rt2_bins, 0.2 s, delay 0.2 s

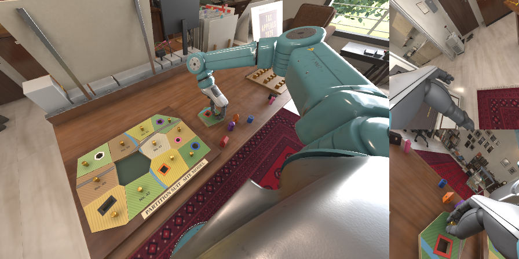R 454 -380 27, 0 0 -100, -100 -8 0, 5, tips 15 36 124, 24 55 126, 7 56 125. L 95 539 309, 0 0 -100, -78 -63 0, 96, tips 15 12 123, 21 -106 124, 4 -106 125. Base. Head -39 52. Camera 199 -48 437, 48 -39 -78, -63 -78 0

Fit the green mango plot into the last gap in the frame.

0 128 134 148 128 128 124 255 128 128 128 128 128 128 128 128 128 128 128 128 128 128 128 0 128 128 128 128 128 128 128 128 128 128 128 128 128 128
